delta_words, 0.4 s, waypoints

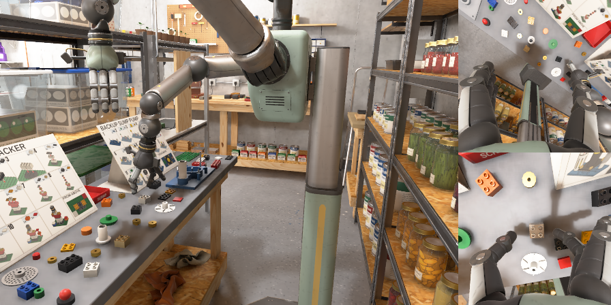R -315 441 1184, -19 98 9, 43 0 90, 62, tips 0 -41 145, 23 100 131, 0 39 146, -23 100 131. L -326 105 916, 0 100 1, -30 0 95, 126, tips 0 76 145, 23 -74 147, 0 -74 147, -23 -74 147. Base. Camera 502, 0 25 97, 100 -1 0

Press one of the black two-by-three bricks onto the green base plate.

R right 11 up 5 away 157 ccw 11 open 1t500500500i500503497r500503497 L away 1 tipaway 0 B500500500
